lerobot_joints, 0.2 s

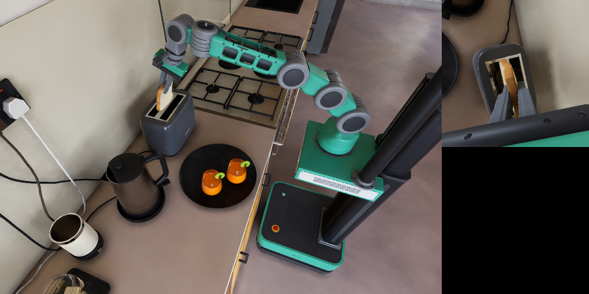R joints -18 47 0 31 23 77 -96, 749 164 314, 40 4 -92, 92 0 40, 11. Torso joints 574. Camera 268 821 913, 22 -59 -77, -94 -35 0
{"j1.pos": -17.6, "j2.pos": 47.3, "j3.pos": 0.5, "j4.pos": 30.9, "j5.pos": 23.1, "j6.pos": 77.3, "j7.pos": -96.5, "grip.pos": 10, "t1.pos": 573.9}

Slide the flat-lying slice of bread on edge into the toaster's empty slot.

{"j1.pos": -17.8, "j2.pos": 46.9, "j3.pos": 0.7, "j4.pos": 31.4, "j5.pos": 23.4, "j6.pos": 77.0, "j7.pos": -96.7, "grip.pos": 10, "t1.pos": 573.9}
